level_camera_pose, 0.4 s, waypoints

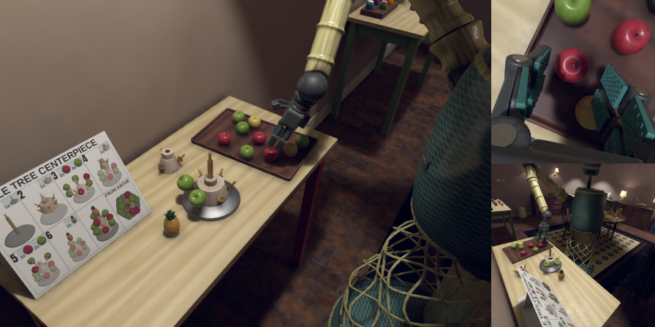R 135 766 1026, -35 93 11, 31 0 95, 56. Camera 866, 2 65 76, 100 -3 0
R534691507465593511531500595056

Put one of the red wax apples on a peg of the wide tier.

R534695507465593512531500595056
